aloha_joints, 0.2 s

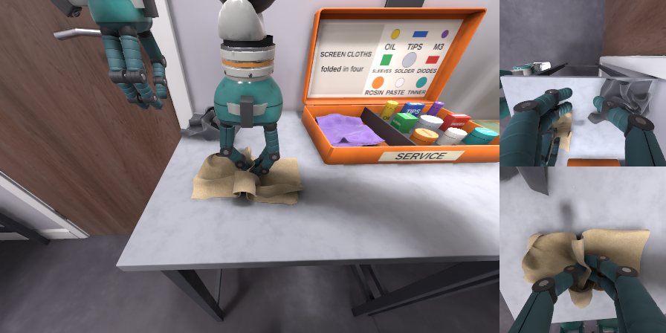R joints 107 27 -109 94 -79 55 -6, 412 2 30, 1 0 -100, -3 -100 0, 0, tips 0 -3 146, 12 9 147, -12 10 147. L joints 108 53 -106 92 -72 66 53, 493 166 125, 0 0 -100, 100 -1 0, 30, tips 0 24 145, 12 -23 146, -12 -23 147. Torso joints 485. Base. Head 0 42. Camera 192 0 228, 74 0 -67, 0 -100 0
[1.880, 0.931, -1.843, 1.611, -1.248, 1.160, 0.924, 0.24, 0.000, 0.024, 0.145, 0.012, -0.023, 0.146, -0.012, -0.023, 0.147, 1.861, 0.478, -1.905, 1.639, -1.384, 0.965, -0.105, 0.00, 0.000, -0.003, 0.146, 0.012, 0.009, 0.147, -0.012, 0.010, 0.147, 0.485, 0.000, 0.000, 0.000, 0.001, 0.734]

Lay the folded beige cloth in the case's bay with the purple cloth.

[1.880, 0.931, -1.843, 1.610, -1.248, 1.160, 0.923, 0.24, 0.000, 0.024, 0.145, 0.012, -0.023, 0.146, -0.012, -0.023, 0.147, 1.898, 0.506, -1.886, 1.665, -1.350, 0.990, -0.113, 0.00, 0.000, 0.018, 0.133, 0.012, -0.008, 0.140, -0.012, -0.005, 0.140, 0.485, 0.000, 0.000, 0.000, -0.002, 0.734]
